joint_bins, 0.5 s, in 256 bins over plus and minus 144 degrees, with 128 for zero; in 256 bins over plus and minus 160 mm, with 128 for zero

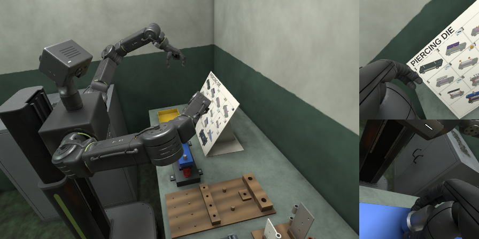R joints 107 25 -106 89 143 -81 -91, 430 -30 131, 0 0 -100, -83 56 0, 27, tips 13 18 105, 20 58 106, 6 58 106, -8 34 55, -18 32 50. L joints 150 62 -121 99 -81 79 -148, 500 329 334, 0 0 -100, -100 0 0, 65, tips 13 0 104, 20 -78 105, 5 -78 105, -8 -34 56, -18 -33 50. Torso joints 610. Base. Camera 346 -742 680, 11 83 -54, 98 -19 -9

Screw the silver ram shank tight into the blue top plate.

137 137 119 143 125 156 161 33 129 138 125 127 120 125 128 123 125 128 128 125 129 128 126 128 128 128 128 128 128 128 206 128 128 128 128 128 128 128 128 128 128 128 128 128 128 128 129 128 128 128
